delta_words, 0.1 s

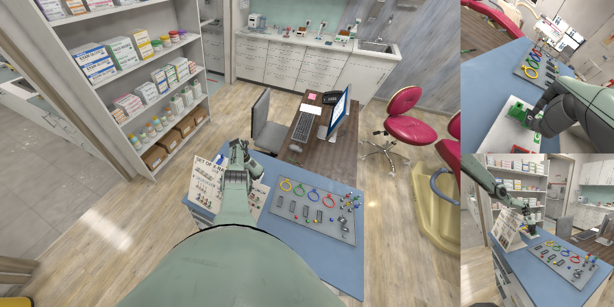R 153 888 551, 2 100 2, 82 -1 -57, 3, tips 19 39 149, 22 70 151, 8 54 76, -13 52 68. Base. Camera 943, 0 77 64, 100 0 0

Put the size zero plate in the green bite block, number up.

R right 0 close 3t501501499i499501499m500496505r500499506 B500500500
